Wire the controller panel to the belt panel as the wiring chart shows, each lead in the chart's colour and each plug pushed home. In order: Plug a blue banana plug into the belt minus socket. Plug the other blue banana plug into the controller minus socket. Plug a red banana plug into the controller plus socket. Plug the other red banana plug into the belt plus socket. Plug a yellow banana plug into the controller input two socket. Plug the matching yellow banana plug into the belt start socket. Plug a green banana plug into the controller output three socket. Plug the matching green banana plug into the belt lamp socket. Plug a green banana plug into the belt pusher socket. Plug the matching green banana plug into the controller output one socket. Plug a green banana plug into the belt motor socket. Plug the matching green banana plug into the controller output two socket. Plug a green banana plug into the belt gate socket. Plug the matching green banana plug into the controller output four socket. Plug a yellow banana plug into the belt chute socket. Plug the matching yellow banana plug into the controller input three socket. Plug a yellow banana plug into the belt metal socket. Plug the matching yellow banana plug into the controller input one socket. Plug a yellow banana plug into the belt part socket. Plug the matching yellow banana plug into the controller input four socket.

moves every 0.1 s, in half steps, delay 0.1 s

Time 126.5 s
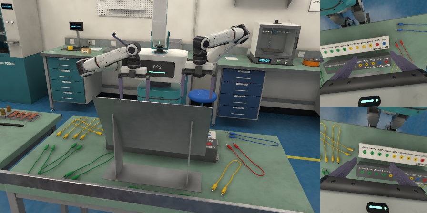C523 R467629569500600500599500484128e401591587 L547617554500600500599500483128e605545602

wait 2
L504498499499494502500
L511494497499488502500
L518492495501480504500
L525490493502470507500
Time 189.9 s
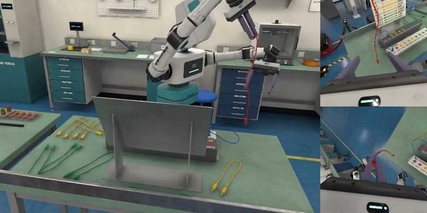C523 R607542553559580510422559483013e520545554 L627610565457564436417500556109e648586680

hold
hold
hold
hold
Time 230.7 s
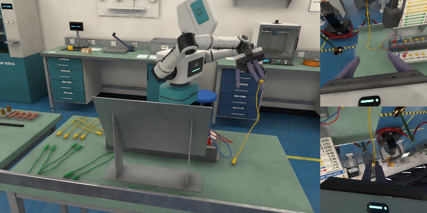C523 R611580518513546412591460493013e532550549 L619610570489565424401500514109e644581693

R499420498
R498440499
R500456500
R501468498
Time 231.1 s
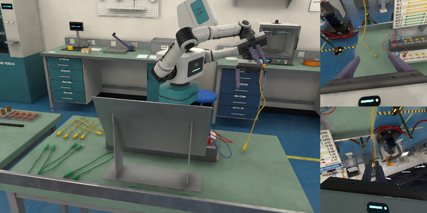C523 R610564518514546412591459493013e530544554 L619610570489565424401500514109e644581693

R501470498
R500470500
R499470502
R499466502
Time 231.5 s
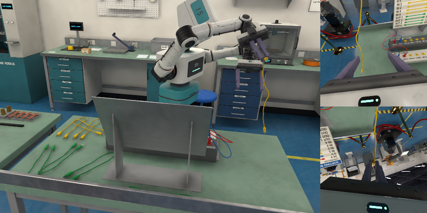C523 R610558518514546412591459493013e530543556 L619610570489565424401500514109e644581693

R500458500
R500444500
R500432500498500499500
R500428500
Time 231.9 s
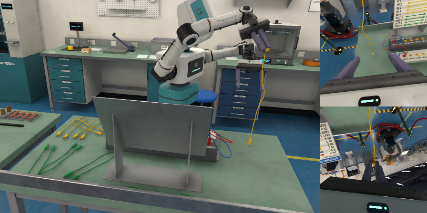C523 R610547518514546412591459493013e532541560 L619610570489565424401500514109e644581693

R500432500
R500448500
R500468500
R501484498
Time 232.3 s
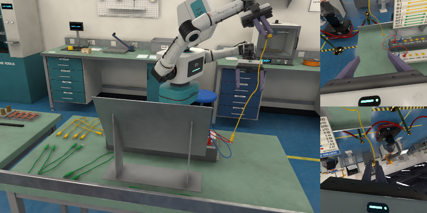C523 R610534518514545412591459493013e535538567 L619610570489565424401500514109e644581693

hold
R500498500
hold
hold
